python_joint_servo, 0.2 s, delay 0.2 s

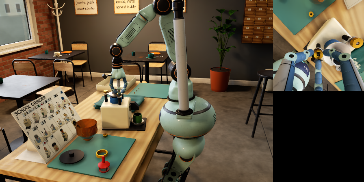R joints -21 5 128 -3 43 88, 327 122 243, -1 -1 -100, 41 -91 0, 30, tips 0 -23 147, 19 12 146, -20 11 146. Torso joints 313. Base. Camera -233 1433 738, 31 -89 -33, -95 -31 -3
arm.servo_j([-0.361, 0.088, 2.235, -0.048, 0.749, 1.540])
arm.gripper.move(0.030)
arm.move_thumb(0.000, -0.023, 0.147)
arm.move_index(0.019, 0.012, 0.146)
arm.move_middle(-0.020, 0.011, 0.146)
torso.move(0.313)
base.move(0.000, 0.000, 0.000)

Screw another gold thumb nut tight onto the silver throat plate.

arm.servo_j([-0.361, 0.087, 2.237, -0.047, 0.745, 0.577])
arm.gripper.move(0.032)
arm.move_index(0.020, 0.012, 0.147)
arm.move_middle(-0.020, 0.011, 0.147)
